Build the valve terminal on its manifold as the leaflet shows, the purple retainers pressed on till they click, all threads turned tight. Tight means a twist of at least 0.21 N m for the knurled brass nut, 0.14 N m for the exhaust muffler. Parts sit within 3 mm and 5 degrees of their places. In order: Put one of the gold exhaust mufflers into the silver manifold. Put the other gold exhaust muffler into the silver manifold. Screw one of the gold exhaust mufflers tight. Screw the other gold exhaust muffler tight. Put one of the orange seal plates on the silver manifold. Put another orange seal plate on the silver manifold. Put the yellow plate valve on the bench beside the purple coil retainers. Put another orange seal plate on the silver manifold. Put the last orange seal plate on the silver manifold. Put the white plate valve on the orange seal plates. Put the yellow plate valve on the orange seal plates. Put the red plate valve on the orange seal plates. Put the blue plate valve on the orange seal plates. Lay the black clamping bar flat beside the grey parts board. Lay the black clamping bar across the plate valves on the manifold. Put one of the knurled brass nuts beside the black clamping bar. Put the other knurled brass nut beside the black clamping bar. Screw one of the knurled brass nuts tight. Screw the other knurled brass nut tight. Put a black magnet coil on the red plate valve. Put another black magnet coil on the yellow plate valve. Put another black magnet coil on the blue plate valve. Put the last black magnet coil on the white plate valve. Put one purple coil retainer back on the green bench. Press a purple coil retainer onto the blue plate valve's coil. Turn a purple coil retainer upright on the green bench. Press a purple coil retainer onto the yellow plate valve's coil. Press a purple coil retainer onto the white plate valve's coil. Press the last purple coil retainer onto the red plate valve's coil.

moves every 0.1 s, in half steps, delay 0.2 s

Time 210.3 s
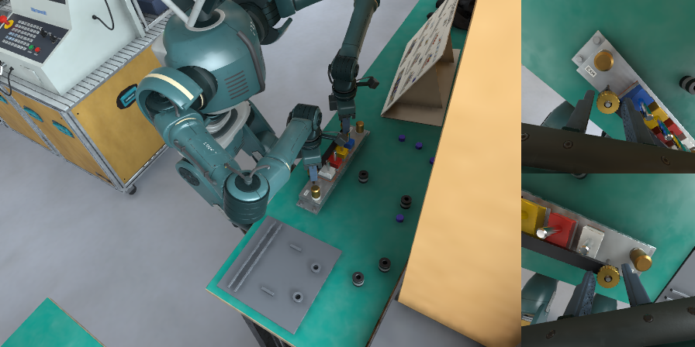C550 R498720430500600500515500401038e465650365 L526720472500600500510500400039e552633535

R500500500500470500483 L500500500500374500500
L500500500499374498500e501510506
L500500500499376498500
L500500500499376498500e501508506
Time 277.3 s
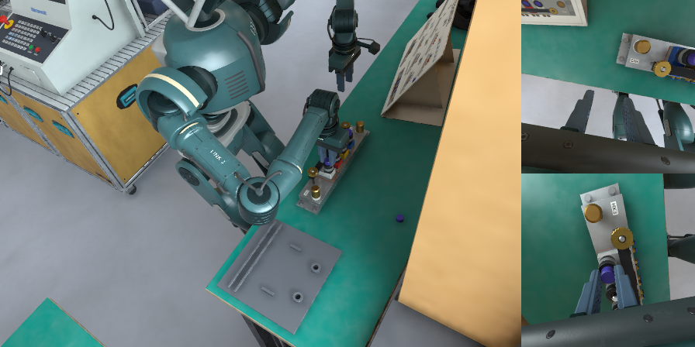C550 R509714434500600500419500559019e468665371 L530701498500600500441500419040e538629571

R500524500
R500524500
R500522500
R500516500
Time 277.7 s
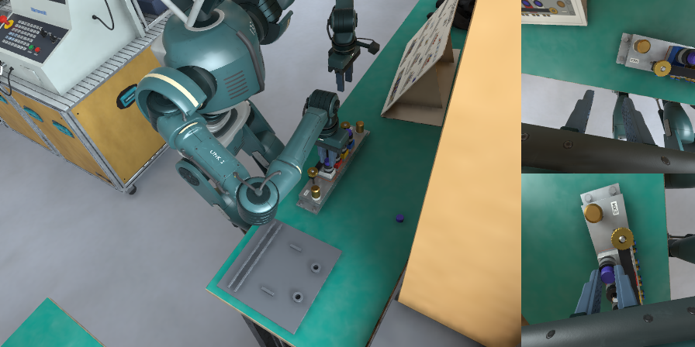C550 R509715434501600500419501559019e468665371 L530701498500600500441500419040e538629571

R500508500
R500500500
R500494500
hold
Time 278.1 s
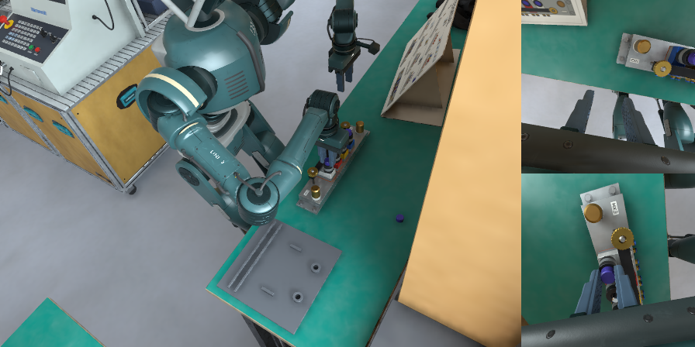C550 R509715434500600500419500559019e468665371 L530701498500600500441500419040e538629571

hold
R501492502498500501510
R501492502498500501509
R500494500
hold
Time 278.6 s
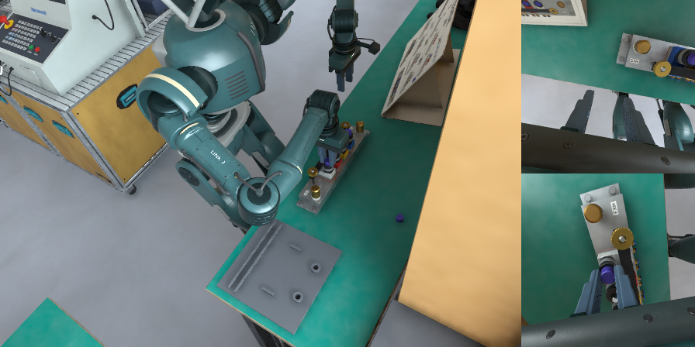C550 R509715434500600500419500559021e468665371 L530701498500600500441500419040e538629571

R499498498
R501472493
R510452481
R539478454
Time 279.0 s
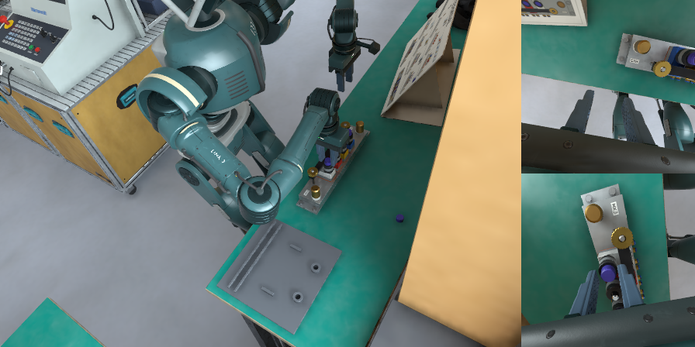C550 R509714434500600500419500559028e468664371 L530701498500600500441500419040e538629571

R569522429500496500500
R588548419500470500500
R593552423500440500507
R588550432500418500500
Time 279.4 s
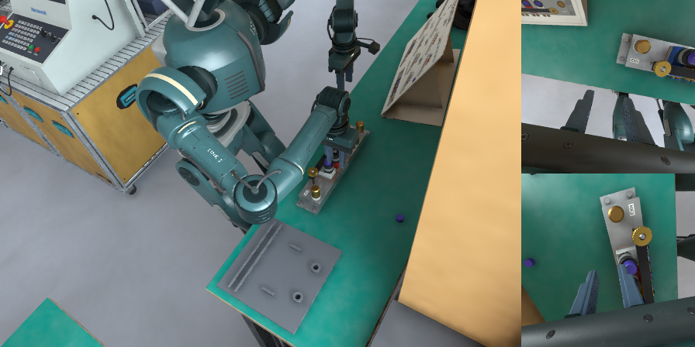C550 R516710426500600500418500558028e467661369 L530701498500600500441500419040e538629571

R581548436500406500500
R580544439501398497500
R579544439501398497500
R576544443499404498500
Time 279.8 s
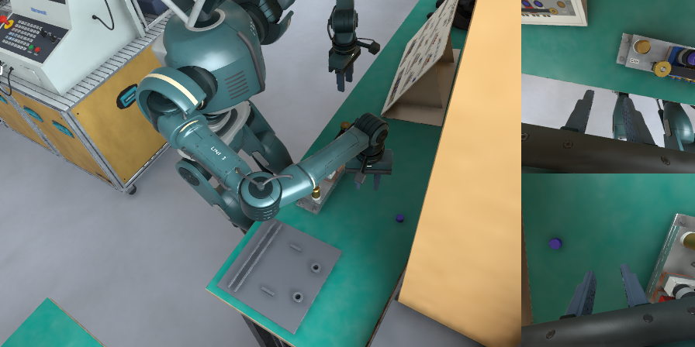C550 R534721411499600500400499510035e471661372 L530701498500600500441500419040e538629571

R572542448499416498500
R549528465499444498500
hold
R504502498499494498500
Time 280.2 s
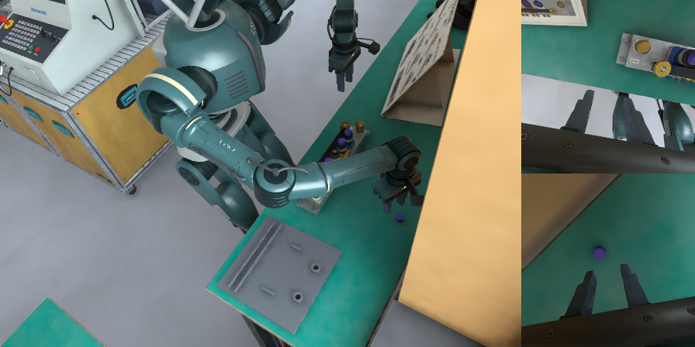C550 R550730399499600500416499446035e478662381 L530701498500600500441500419040e538629571

hold
hold
R503520501
R503538501
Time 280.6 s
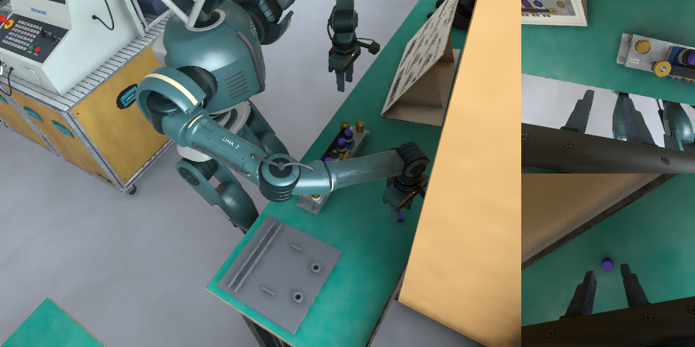C550 R552731397500600500422500437035e480662383 L530701498500600500441500419040e538629571

R501538502
R500526500
R500516500
R500512500500500500476
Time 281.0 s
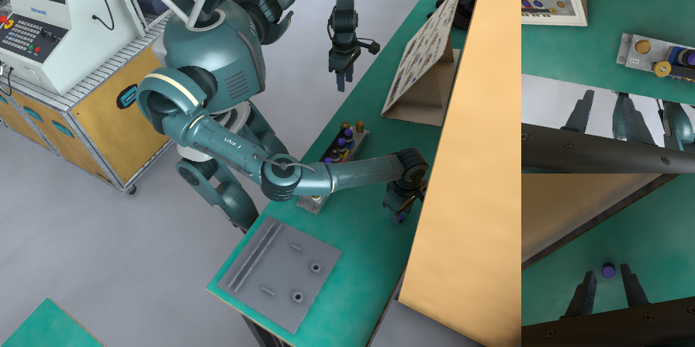C550 R552737397499600500422500437035e480664385 L530701498500600500441500419040e538629571

R502508499
hold
hold
R498496501
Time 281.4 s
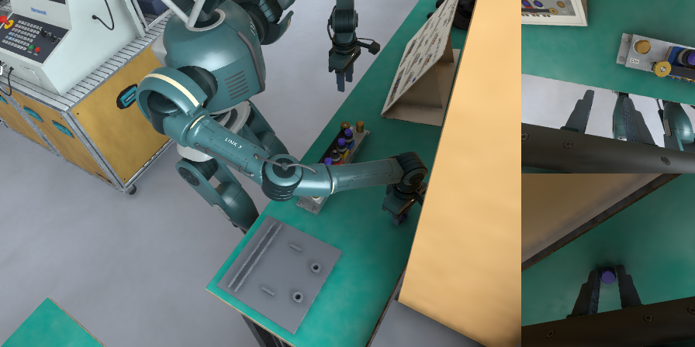C550 R552739397500600500422500437020e481666386 L530701498500600500441500419040e538629571

R498470501500498500500
R499438503500496500500
R495404507500492500500
R484388517500490500500
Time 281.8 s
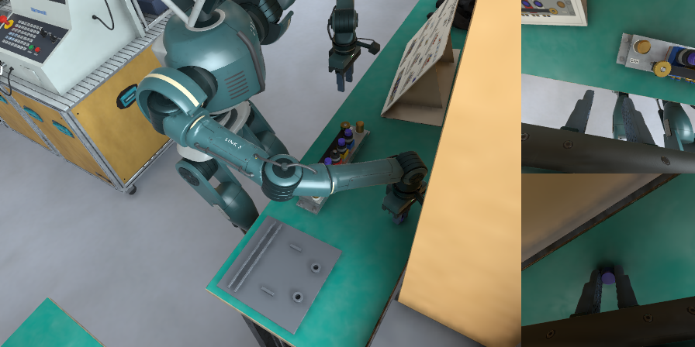C550 R552737397499600500422499437019e480665385 L530701498500600500441500419040e538629571

R470388537500488500500
R455404556500488500500
R439438576501488502500
R426470590501488502500
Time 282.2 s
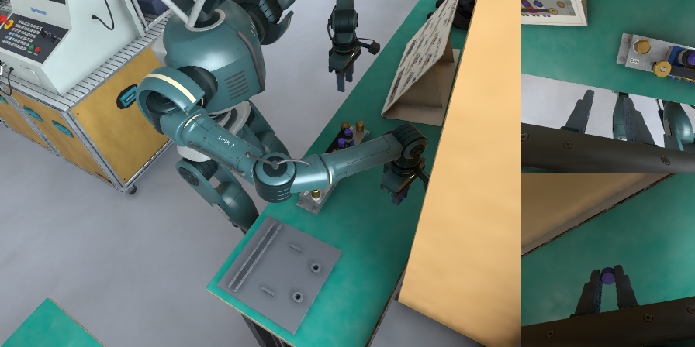C550 R549716401501600500427500432019e478655378 L530701498500600500441500419040e538629571

R419492598501488502500
R415500600501486502500
R415504600501486502500
R419504598501488502500
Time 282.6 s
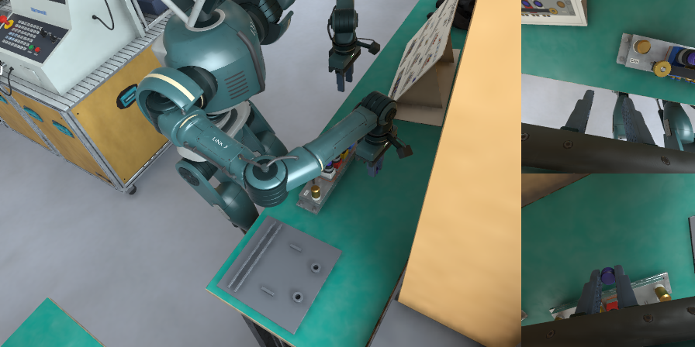C550 R535707418501600500433500426019e474652374 L530701498500600500441500419040e538629571

R428508589501490502500e517518523
R441514572501492502500e514524522
R466520543e508522514
R488522516e505510509
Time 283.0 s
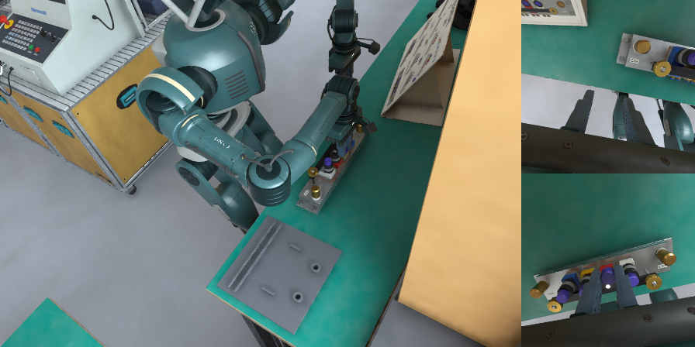C550 R521707436501600500439500421019e476654376 L530701498500600500441500419040e538629571

R496516502e502504504
R500506500e501502502
Re501500502
hold
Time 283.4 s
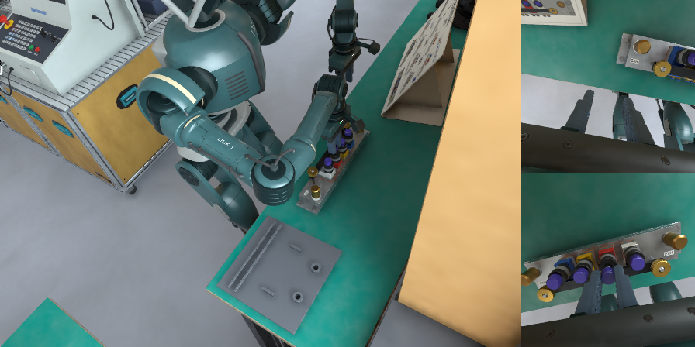C550 R515711443500600500441500419019e477657378 L530701498500600500441500419040e538629571

hold
R501502497
R503504496
R503506496
R502506499
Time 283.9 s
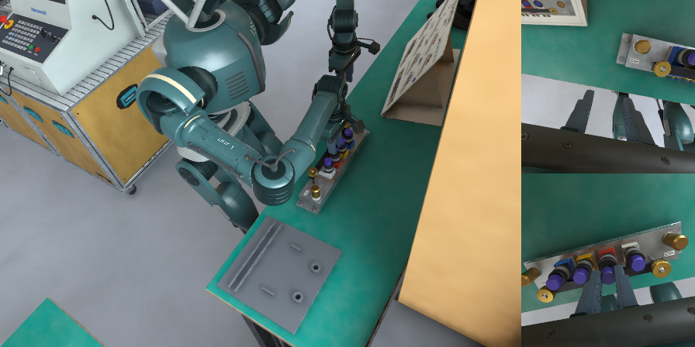C550 R515712443500600500441500419019e477657378 L530701498500600500441500419040e538629571

R500506500
R500506500
R500506500
R500506500
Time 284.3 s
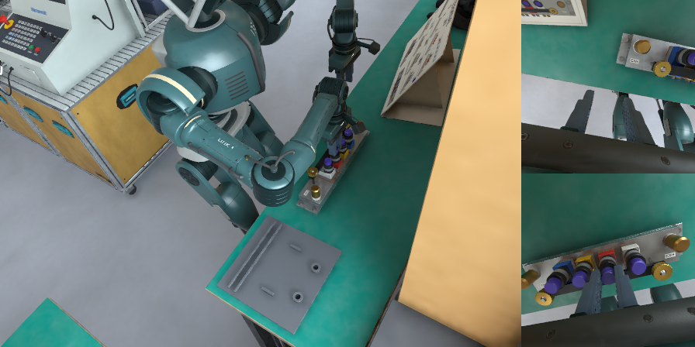C550 R515713443500600500441500419019e477658378 L530701498500600500441500419040e538629571

hold
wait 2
R500504500
R500510500
R500514500
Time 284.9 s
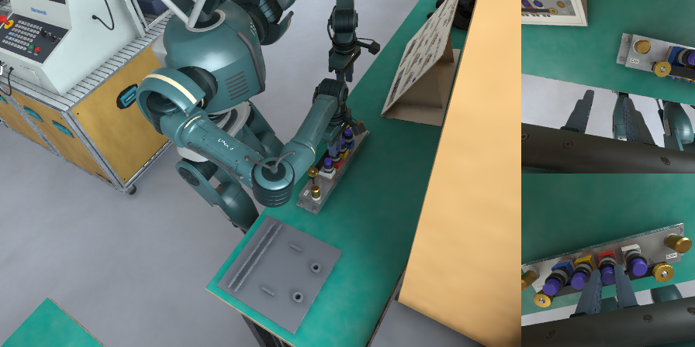C550 R515714443500600500441500419019e477658378 L530701498500600500441500419040e538629571

R500514500
R500518500
R500522500
hold
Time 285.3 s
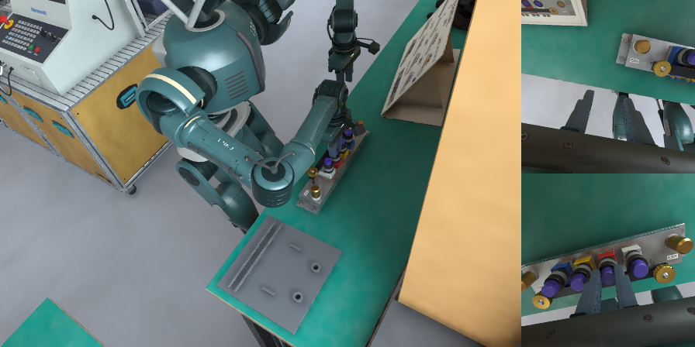C550 R515715443500600500441500419019e477659378 L530701498500600500441500419040e538629571

hold
R499514498
R499506498
R499500498
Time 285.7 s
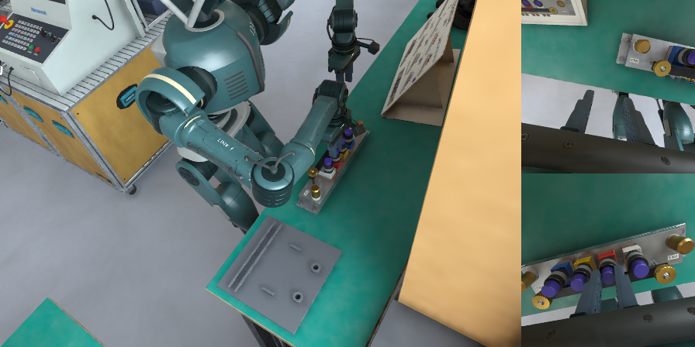C550 R515715443500600500441500419019e477659378 L530701498500600500441500419040e538629571

R499494498
R500492500
hold
hold
R500492500500500500510
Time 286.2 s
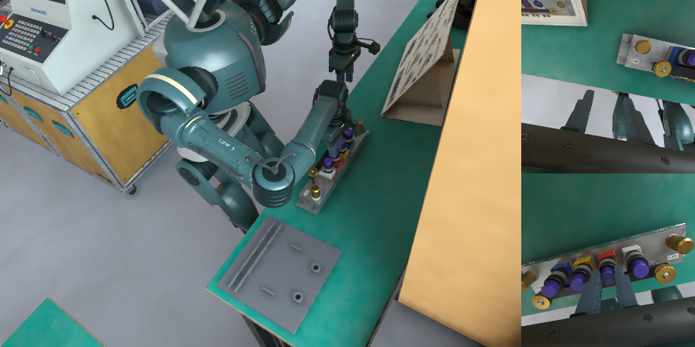C550 R515715443500600500441500419019e477659378 L530701498500600500441500419040e538629571

R499492498500500500509
hold
hold
R499484503
R496454509
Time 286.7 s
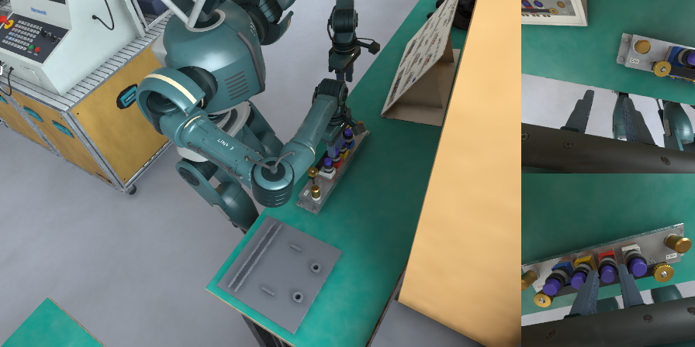C550 R515714443500600500441500419028e477658377 L530701498500600500441500419040e538629571

R488422520
R478398535
R473392542498500501540
R474400541498500501540e525428525
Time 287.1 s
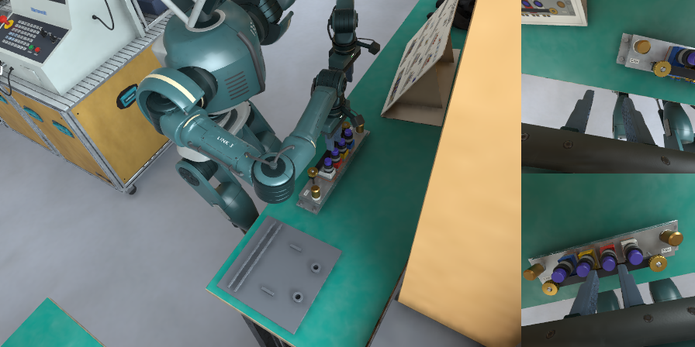C550 R514708444500600500441500419028e478654378 L530701498500600500441500419040e538629571

R481430528500500500540e513438516
R491466514501500502540e504466507 Le500502500
R497494504501500502540
R500502500501500502540
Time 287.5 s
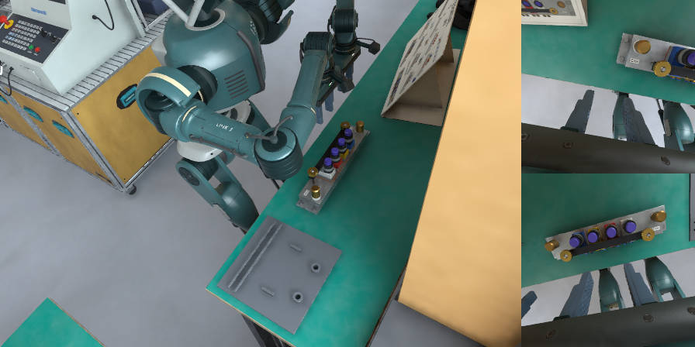C550 R509685452501600500441500419049e482641383 L530701498500600500441500419040e538628571

R500500500500500500534
hold
hold
hold
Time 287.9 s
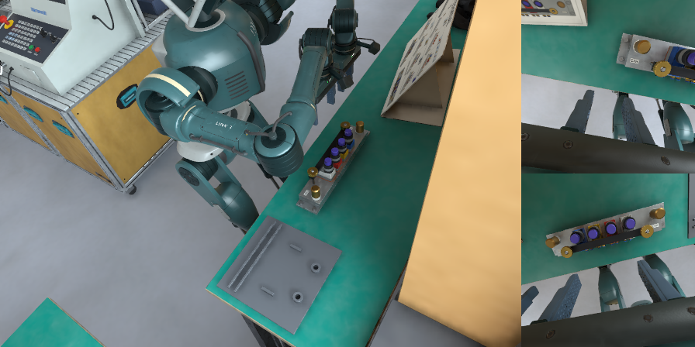C550 R509684453500600500441500419085e483640383 L530701498500600500441500419040e538629571

hold
hold
hold
hold
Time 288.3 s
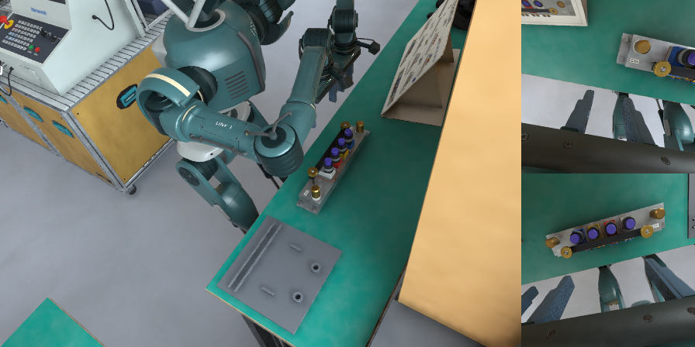C550 R509685453500600500441500419101e483640383 L530701498500600500441500419040e538629571

hold
hold
hold
hold
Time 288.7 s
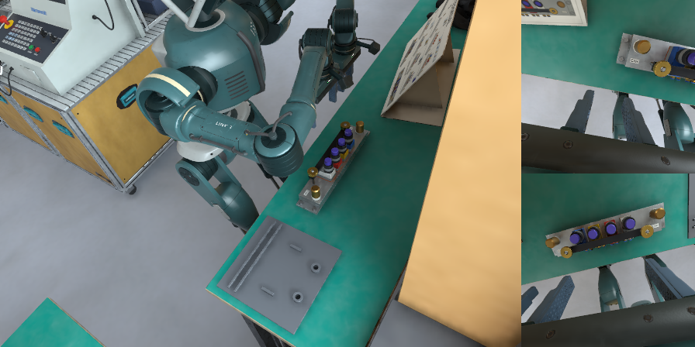C550 R509685453500600500441500419101e483640383 L530701498500600500441500419040e538629571

hold
hold
hold
hold
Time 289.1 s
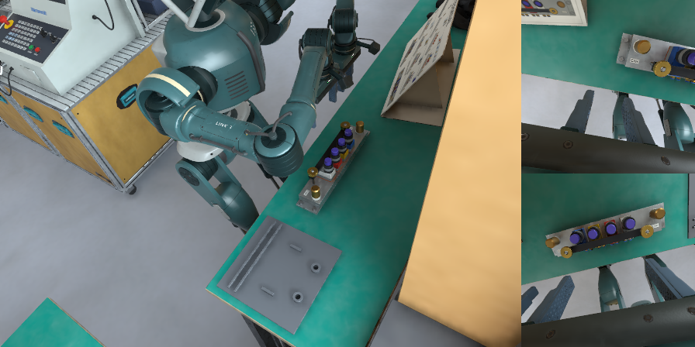C550 R509685453500600500441500419101e483640383 L530701498500600500441500419040e538629571

done
